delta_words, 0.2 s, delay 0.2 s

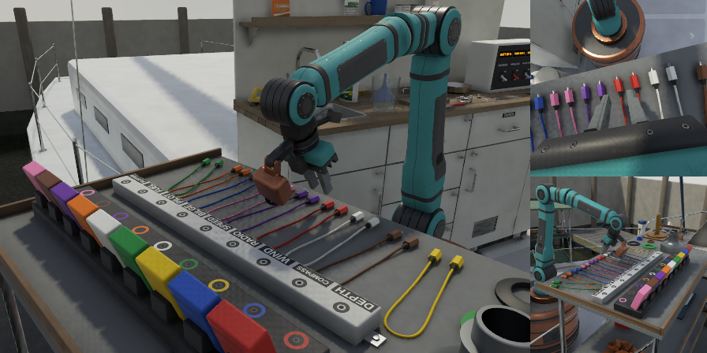R 120 369 876, 34 88 32, 69 0 -73, 29. Camera 436, 0 37 93, 100 0 0

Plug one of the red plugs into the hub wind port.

R right 14 down 38 away 14
